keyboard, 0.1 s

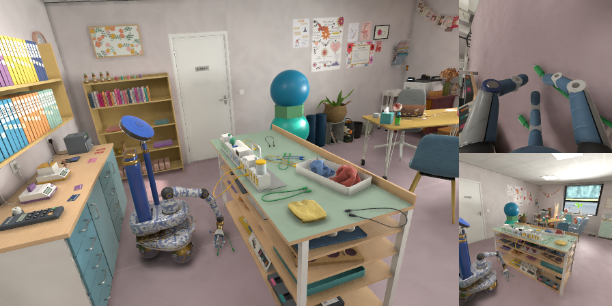R -238 1605 1810, -10 57 -82, 6 82 56, 29, tips 0 -23 146, 19 11 147, -20 11 147. Base. Camera 1660, -3 36 93, 100 8 0

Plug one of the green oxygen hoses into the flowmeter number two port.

> f1
